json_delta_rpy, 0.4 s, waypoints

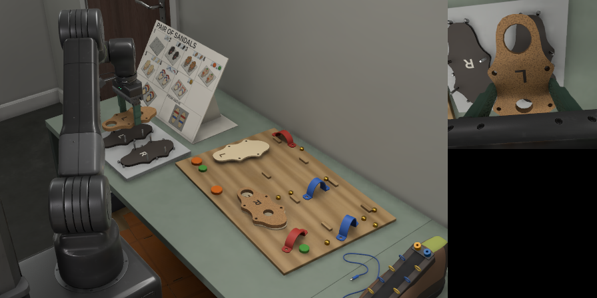R 469 530 101, 0 -1 -100, -1 100 -1, 79. Base. Camera -298 -968 1071, 50 66 -55, 79 -61 -1

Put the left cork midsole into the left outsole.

{"arm": {"position": {"x": -6.3, "y": 19.6, "z": -24.6}, "rotation": {"roll": 0.4, "pitch": 0.2, "yaw": 0.2}, "grip": 0.62}, "base": {"forward": -0.1, "left": 0.2, "turn_left": 0.0}}
